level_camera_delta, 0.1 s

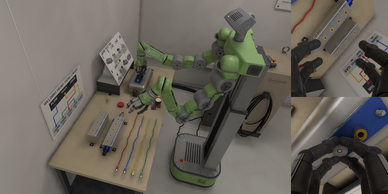R 27 1008 1454, 0 100 0, -84 0 -54, 0, tips 19 -6 147, 18 6 146, -18 7 147, -18 -5 146. L -11 885 882, -64 76 -10, -64 -60 -49, 64, tips 18 40 147, 18 -40 147, -18 -39 146, -18 39 146. Base. Camera 1136, 5 66 75, 100 -7 0

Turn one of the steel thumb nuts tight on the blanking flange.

R500499500500525500500t499512494i500485493m500483491r500515492 L500500500500500500501t500500500i500500500m500500500r500500500 B500500500
